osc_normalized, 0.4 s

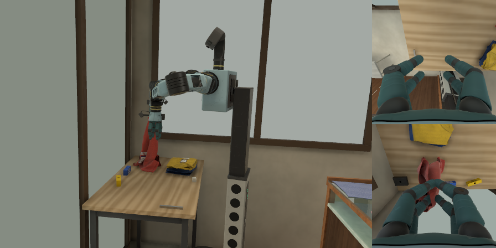R 509 -122 1166, 0 0 -100, -20 98 0, 0, tips 18 -2 131, 19 7 133, -19 8 132, -19 -9 133. L 316 287 1132, 0 1 -100, 21 -98 -1, 39, tips 19 28 131, 19 -28 131, -19 -28 131, -19 28 131. Base. Camera -302 1668 1450, 30 -94 -16, -95 -31 4

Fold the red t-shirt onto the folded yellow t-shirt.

[-0.016, 0.013, 0.081, 0.000, 0.000, 0.000, 1.00, 0.000, 0.000, 0.000, 0.000, 0.000, 0.000, 0.000, 0.000, 0.000, 0.000, 0.000, 0.000, 0.000, 0.000, 0.000, 0.000, 0.000, 0.000, 0.29, 0.000, 0.000, 0.000, 0.000, 0.000, 0.000, 0.000, 0.000, 0.000, 0.000, 0.000, 0.000, 0.000, 0.000, 0.000]
